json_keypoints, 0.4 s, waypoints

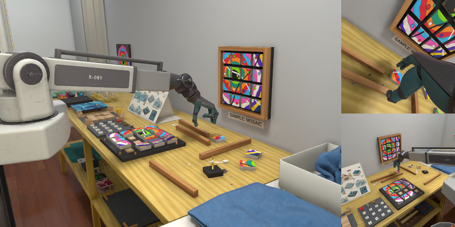R 705 327 890, 2 1 -100, 99 14 2, 73, tips 16 3 122, 24 91 123, 6 92 123, -9 31 78, -18 32 70. Base. Camera 271 -889 1289, 21 94 -26, 97 -23 -4
{"arm": {"points": [702.7, 326.2, 1009.9, 659.0, 320.8, 889.0, 750.8, 334.0, 890.8], "thumb": [15.6, 3.5, 122.1], "index": [23.6, 91.0, 122.5], "middle": [6.0, 91.6, 123.1], "ring": [-9.1, 31.2, 78.4], "little": [-18.2, 31.9, 69.9]}, "base": [0.0, 0.0, 0.000]}

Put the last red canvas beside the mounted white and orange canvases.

{"arm": {"points": [759.2, 300.2, 977.5, 713.2, 296.1, 857.4, 805.8, 306.2, 857.7], "thumb": [15.4, 3.5, 122.0], "index": [23.5, 90.5, 122.8], "middle": [5.9, 91.8, 123.1], "ring": [-9.1, 31.0, 77.7], "little": [-17.6, 32.8, 70.9]}, "base": [0.1, 0.1, 0.000]}
